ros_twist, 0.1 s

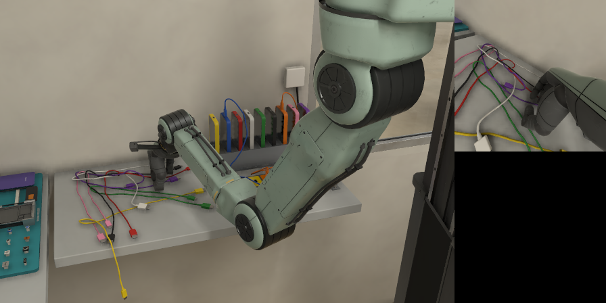R 455 -560 856, 12 3 -99, 22 -98 0, 9, tips 22 37 129, 23 76 131, 8 52 89, -14 48 80. Camera 285 672 1612, -2 -88 -47, -100 2 -1

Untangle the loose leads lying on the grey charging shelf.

twist: {linear: {x: 0.041, y: -0.050, z: -0.001}, angular: {x: 0.03, y: 0.01, z: 0.00}}
gripper: {position: 0.008}
thumb: {thumb_x: 0.000, thumb_y: 0.000, thumb_z: 0.000}
index: {index_x: 0.000, index_y: 0.000, index_z: 0.000}
middle: {middle_x: 0.000, middle_y: 0.000, middle_z: 0.000}
ring: {ring_x: 0.000, ring_y: 0.000, ring_z: 0.000}
